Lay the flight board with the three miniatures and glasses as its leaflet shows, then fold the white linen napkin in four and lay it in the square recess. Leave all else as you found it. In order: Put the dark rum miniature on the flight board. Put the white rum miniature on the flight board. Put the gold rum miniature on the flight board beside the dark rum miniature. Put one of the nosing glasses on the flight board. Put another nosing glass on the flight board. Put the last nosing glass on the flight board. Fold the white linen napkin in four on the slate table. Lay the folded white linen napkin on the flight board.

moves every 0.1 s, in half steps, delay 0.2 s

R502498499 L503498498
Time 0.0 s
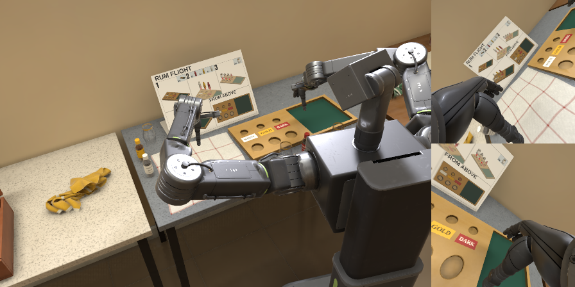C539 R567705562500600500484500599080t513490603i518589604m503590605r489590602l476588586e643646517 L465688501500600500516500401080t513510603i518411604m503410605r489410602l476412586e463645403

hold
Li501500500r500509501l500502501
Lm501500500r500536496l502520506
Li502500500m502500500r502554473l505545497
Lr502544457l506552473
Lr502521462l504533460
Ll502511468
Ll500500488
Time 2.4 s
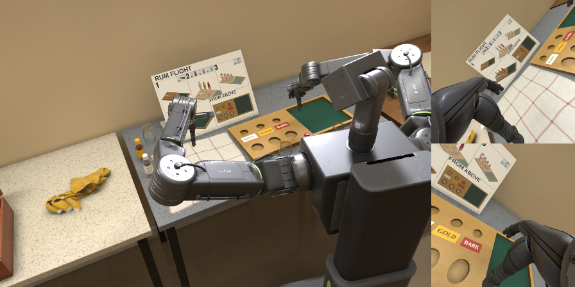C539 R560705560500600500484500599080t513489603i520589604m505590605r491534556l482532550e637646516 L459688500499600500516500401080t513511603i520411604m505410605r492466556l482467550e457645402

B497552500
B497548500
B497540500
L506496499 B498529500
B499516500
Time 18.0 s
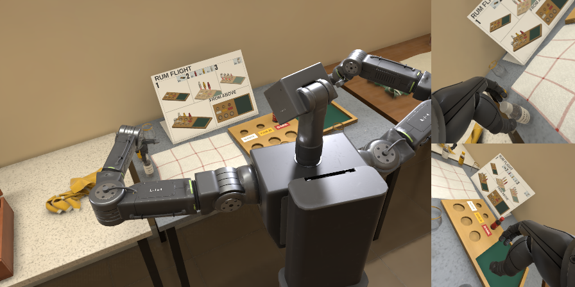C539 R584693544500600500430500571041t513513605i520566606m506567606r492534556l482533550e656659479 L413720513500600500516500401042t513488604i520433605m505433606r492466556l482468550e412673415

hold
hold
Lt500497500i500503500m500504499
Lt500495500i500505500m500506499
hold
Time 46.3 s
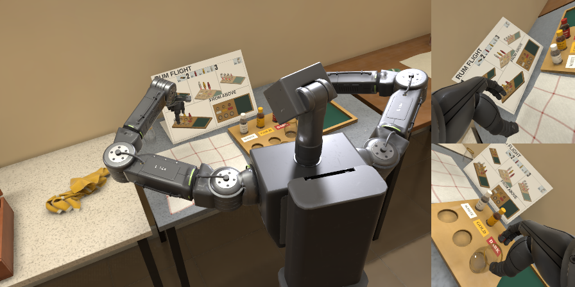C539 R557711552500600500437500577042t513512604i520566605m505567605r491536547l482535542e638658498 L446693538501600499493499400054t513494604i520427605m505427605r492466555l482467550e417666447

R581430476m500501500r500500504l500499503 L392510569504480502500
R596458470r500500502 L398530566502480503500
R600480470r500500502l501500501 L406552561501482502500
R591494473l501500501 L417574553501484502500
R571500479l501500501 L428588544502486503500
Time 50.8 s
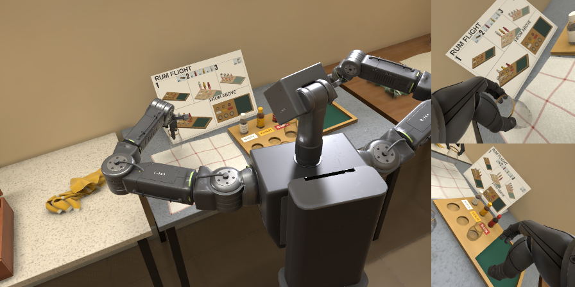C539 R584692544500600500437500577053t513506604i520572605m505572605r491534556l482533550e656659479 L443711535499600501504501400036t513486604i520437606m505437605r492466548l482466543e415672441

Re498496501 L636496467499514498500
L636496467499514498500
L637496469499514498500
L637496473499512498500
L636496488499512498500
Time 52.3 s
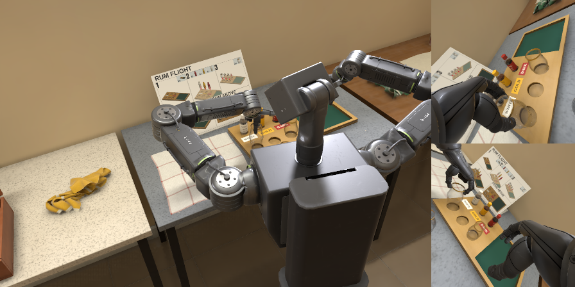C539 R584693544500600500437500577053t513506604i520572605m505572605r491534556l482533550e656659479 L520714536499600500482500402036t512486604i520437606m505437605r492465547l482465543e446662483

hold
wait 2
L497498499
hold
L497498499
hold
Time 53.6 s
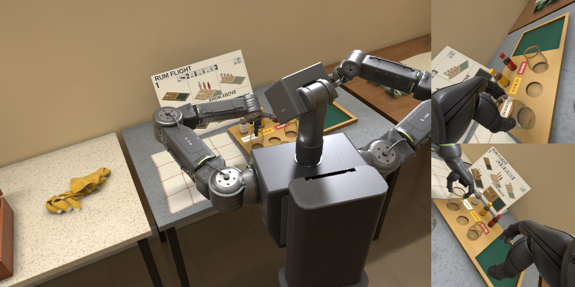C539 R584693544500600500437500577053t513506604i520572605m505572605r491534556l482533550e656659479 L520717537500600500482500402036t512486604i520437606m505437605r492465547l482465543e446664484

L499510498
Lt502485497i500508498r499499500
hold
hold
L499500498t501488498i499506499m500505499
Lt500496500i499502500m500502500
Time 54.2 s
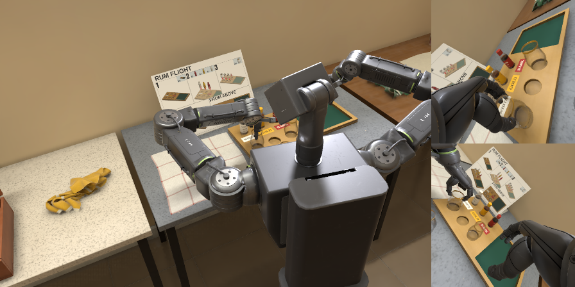C539 R584693544500600500437500577053t513506604i520572605m505572605r491534556l482533550e656659479 L520721537500600500481500402036t513486604i521437605m505437605r491464547l482465543e446667484

Lt500501500i500499500m500499500
L498500497t500501500i500499500m500498500
Lt500501500i500498500m500498500
Lt500502500i500497500m500497500
hold
Li500498500m500498500r500501501l500501501
L499494498t500502500i500497500m500497500r500500501l500501503
L499472498t500504500i500495500m500495500r501502503
L504450495t500501500i499497500m500497500r500501505l501502503
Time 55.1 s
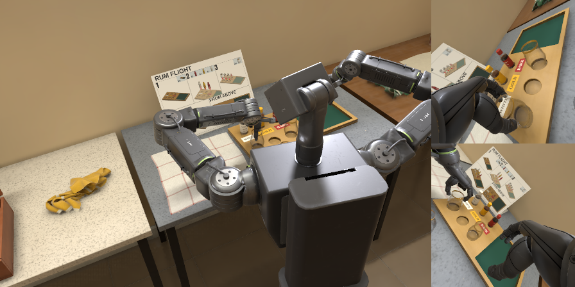C539 R584693544500600500437500577053t513506604i520572605m505572605r491534556l482533550e656659479 L520721537500600500482500402044t512490604i521433605m505433605r491464547l482465543e446667484

L524438477500506500500t500503500i499496500m500496500r500500504l501502503e510466501
L548440456500510500500r500500502e523458508
L574458436500516500500i500498500r500500502e538446513
L590476424500518500500l500500501e553450520
L596490419500520500500t500501500r500500502e563448521
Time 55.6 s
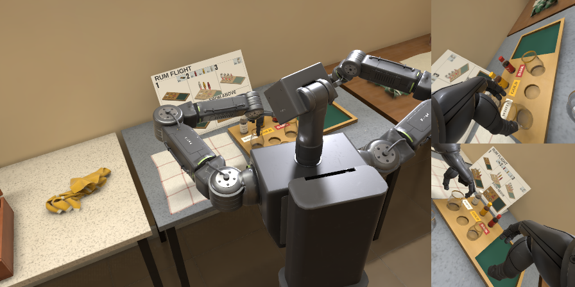C539 R584693544500600500437500577053t513506604i520572605m505572605r491534556l482533550e656659479 L524712534500600500479500402053t512493605i520428605m505428605r492465553l482468548e448662484

L594500420498518501500e570452522
L571516435498514501500l500499501e558474520
L547532457499510498500r500501501e541500518
L522528478
L506516490
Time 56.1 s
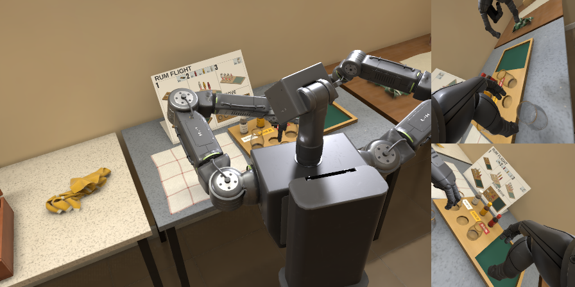C539 R584693544500600500437500577053t513506604i520572605m505572605r491534556l482533550e656659479 L543710518499600500467500406054t512494605i520427605m505427605r492466555l482468549e461651488

hold
L498500497500500500500
hold
L499500498
L499510498
L498526497
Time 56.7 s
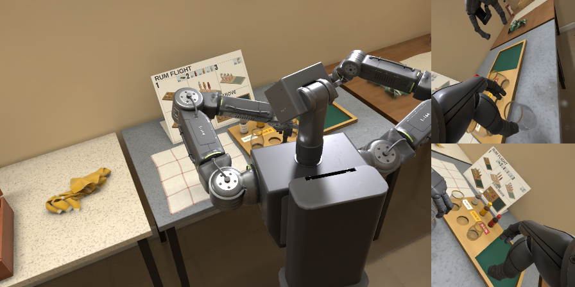C539 R584693544500600500436500577053t513506604i520572605m505572605r491534556l482533550e656659479 L545714515500600500465500406054t512494605i520427605m505427605r492467556l482467550e463652489

L496540498
L496546498
L496538498
L498524497
hold
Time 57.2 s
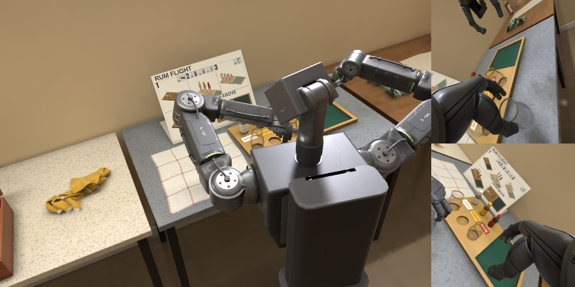C539 R584693544500600500437500577053t513506604i520572605m505572605r491534556l482533550e656659479 L545720515500600500465500406054t512494605i520427605m505427605r492467556l482467550e463656491

hold
L499498498t500495500i500505500m500505500
hold
Li500505500m500505500
Lt500496500i500505500m500505500
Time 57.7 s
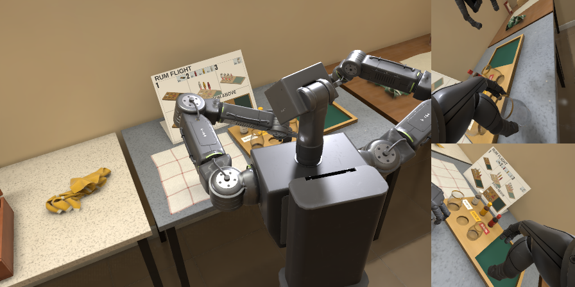C539 R584693544500600500437500577053t513506604i520572605m505572605r491534556l482533550e656659479 L545723515500600500465500406050t512493605i520429605m505429605r492467556l482467550e463658491

Lt500496500i500505500m500505500
Lt500496500i500505500m500505500
Lt500496500i500505500m500505500
Lt500499500i500501500m500501500
Lt500493499i500502500m500503499r500500499
Lt501487498i500504499m500505498r500500497l501500498
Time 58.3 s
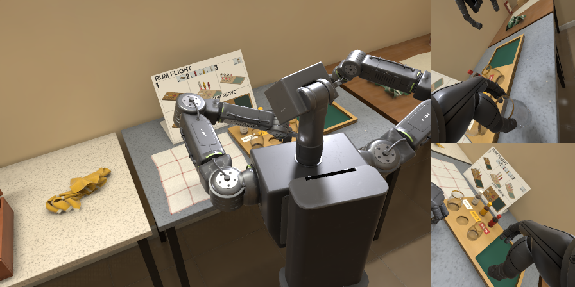C539 R584693544500600500437500577053t513506604i520572605m505572605r491534556l482533550e656659479 L545723515500600500465500406038t513488605i520437605m505436606r492467556l482467550e463658491

Lt501484497i499507498m500507497
hold
L499486498t501484497i499508499m500509498r500500498l501500498
L499462498r500500498
L495442512r500500498l500500498
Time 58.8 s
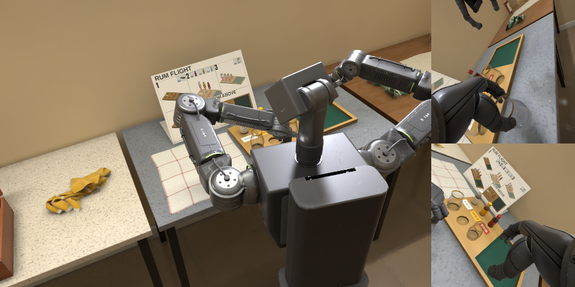C539 R584693544500600500437500577053t513506604i520572605m505572605r491534556l482533550e656659479 L545723515500600500465500406036t513486604i520437605m505436605r492467553l482467548e463658491

L488434535e488460484
L483442566r500500498l500500498
L477460592
L474478610
L470492615r500499498l500499499
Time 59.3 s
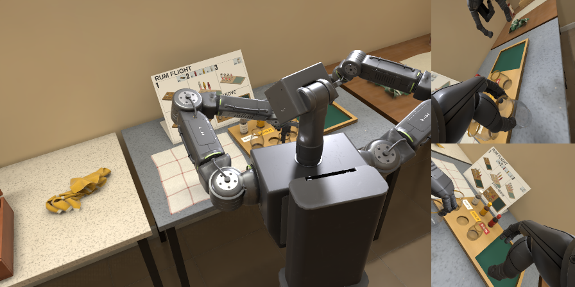C539 R584693544500600500437500577053t513506604i520572605m505572605r491534556l482533550e656659479 L544713521500600500465500406036t513486604i520438605m505437605r492467550l482467545e462652489

L474506598
L481524567e511526512
L490532534e510522510
L494524513e506512506
Lr499499499l500499499
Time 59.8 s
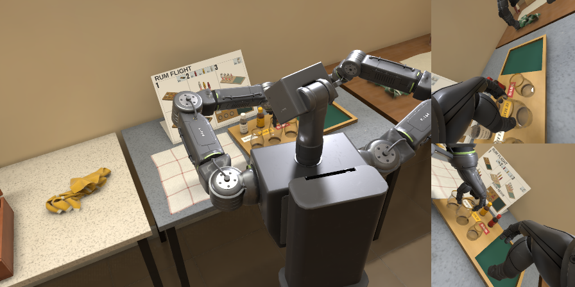C539 R584693544500600500437500577053t513506604i520572605m505572605r491534556l482533550e656659479 L540712542500600499465499407036t513486604i520438605m505437605r492466548l482466544e462656490

hold
hold
hold
L499510498r500499500
L499520498
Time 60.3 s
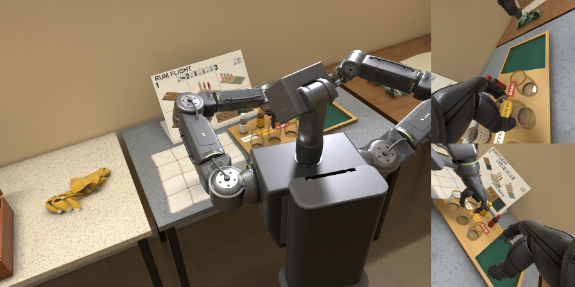C539 R584693544500600500437500577053t513506604i520572605m505572605r491534556l482533550e656659479 L539715544500600500465500406036t513486604i520438605m505437605r491465547l482465543e463657491

L499530498
L499532498
L499524498
hold
hold
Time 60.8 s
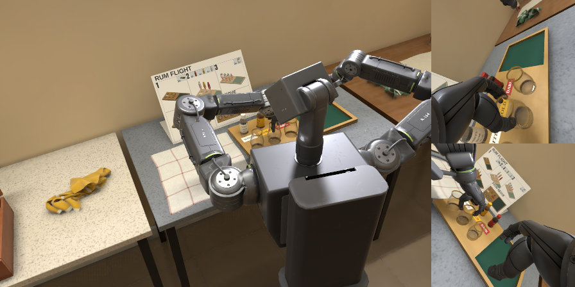C539 R584693544500600500437500577053t513506604i520572605m505572605r491534556l482533550e656659479 L539720545500600500465500406036t513486604i520438605m505437605r491464547l482465543e463660491

hold
Lt501492499i500504499m500504499
Lt501500500i500501500m500501500
Lt500501500i500499500m500499500
Lt500501500i500498500m500498500
Lt500502500i500497500m500498500
Lt500502500i500497500m500497500
Lt500502500
Lt500501500i500498500r500500502l500501502
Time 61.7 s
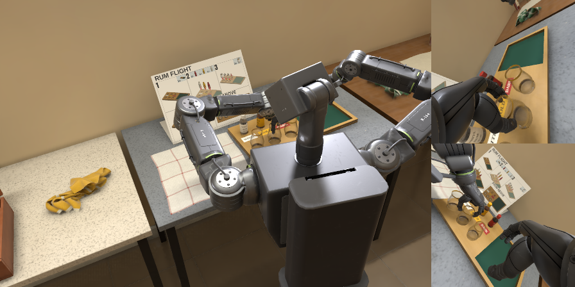C539 R584693544500600500437500577053t513506604i520572605m505572605r491534556l482533550e656659479 L539721545500600500465500406042t513489604i520434605m505434605r491464547l482465543e463661492

L499486498t500504500i500495500m500495500r500501503l501502503
L499462498i500495500r500502504l500501503
L493434495r500501505
L478412490r500500503l500500501e482454481
L459402485r500500503l500500501e464450470
L438400481l500500501e449452460
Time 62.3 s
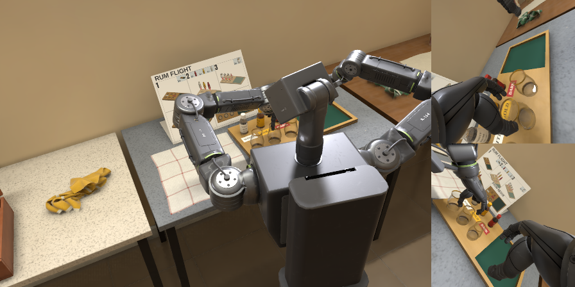C539 R584693544500600500437500577053t513506604i520572605m505572605r491534556l482533550e656659479 L539714545500600500465500406052t513493604i520429605m506428605r492466552l482466546e462659491

L419410473r500500502l500500501e435462452
L404424470l500500501e423474443
L390444467r500500501l500500501e416486435
L382466464l501500501
L378484462l501500501
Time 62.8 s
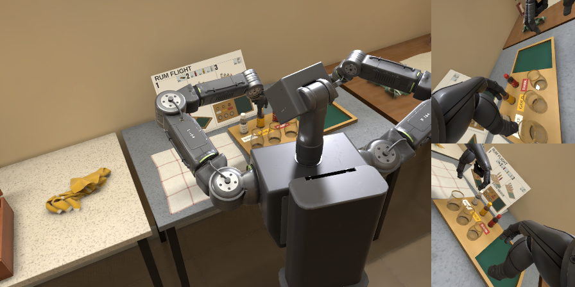C539 R584693544500600500436500577053t513506604i520572605m505572605r491534556l482533550e656659479 L524696540500600501465501406052t513493604i520428605m506428605r492466555l481467548e451649482

L376494461
L374498462l500500501
L374500462e429526414
L377500463e438524413
L384500463
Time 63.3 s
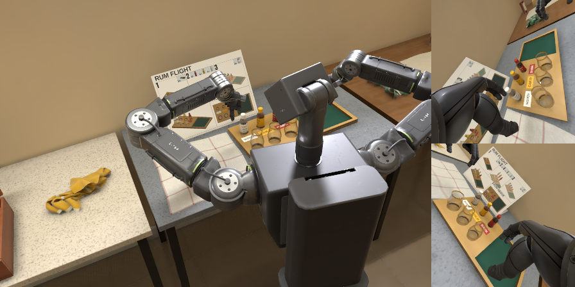C539 R584693544500600500436500577053t513506604i520572605m505572605r491534556l482533550e656659479 L498692533501600501465501406052t513493604i520428605m506428605r492466555l482467549e431652466

L392500466
L401500469
L414500471
L426500476
L445500481
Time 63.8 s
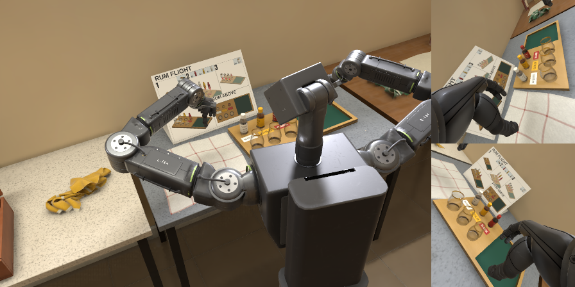C539 R584692544500600500437500577053t513506604i520572605m505572605r491534556l482533550e656659479 L474692527501600501465501406052t513493604i520428605m506428605r492466555l482467549e419658448

hold
L488498495
hold
hold
hold
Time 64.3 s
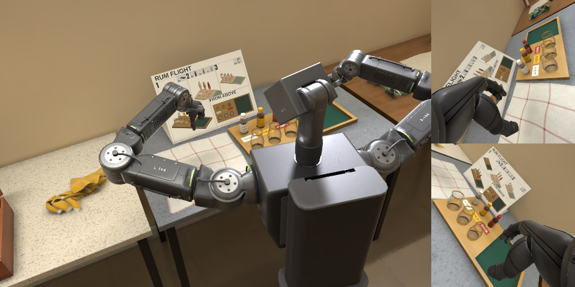C539 R584692544500600500437500577053t513506604i520572605m505572605r491534556l482533550e656659479 L465693525500600500465500406052t513493604i520428605m506428605r492466555l482467549e416662441

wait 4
L502500496
hold
hold
hold
B500500501
B499502508
B496504521
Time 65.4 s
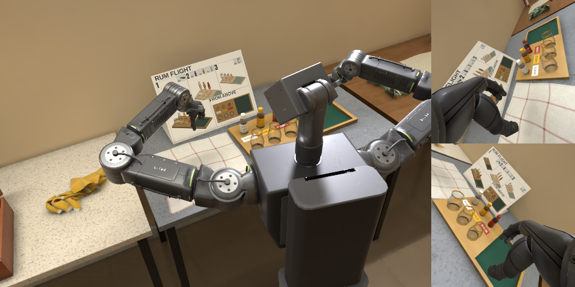C539 R584693544500600500437500577053t513506604i520572605m505572605r491534556l482533550e656659479 L465693524500600500465500406052t513493604i520428605m506428605r492466555l482467549e416662441

B493507535
B491510548
B489512559
B487513567
L499498498 B486514571
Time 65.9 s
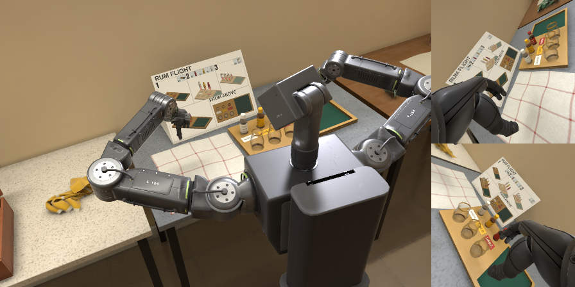C539 R565693544500600500428500569053t513506604i520572605m505572605r491534556l482533550e646659486 L450692510500600500477500403052t513493604i520428605m506428605r492466555l482467549e411662425

B486514572
B486514570
B487513564
B489511555
B492508544
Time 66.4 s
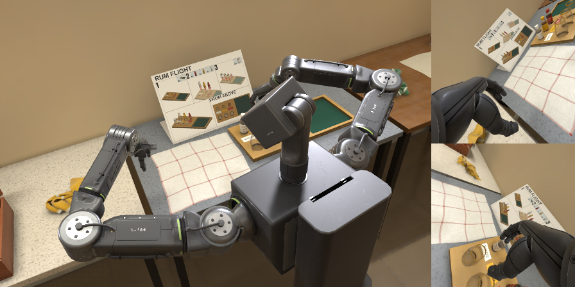C539 R523692536500600500412500547053t513506604i520572605m505572605r491534556l482533550e618659502 L421692473500600500503500400052t513493604i520428605m506428605r492466555l482467549e407662381

B495506531
B497503516
hold
hold
hold
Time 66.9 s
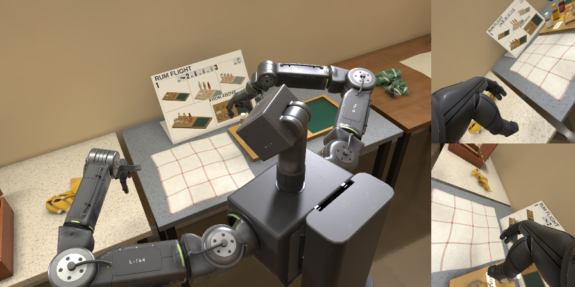C539 R505692528500600500407500536053t513506604i520572605m505572605r491534556l482533550e600659507 L411693453500600500515500401052t513493604i520428605m506428605r492466555l482467549e410662357

hold
hold
hold
Lt500502500i499497500m500498500r500500501
Lt500508501i499491501m499494501r500501513l501503506
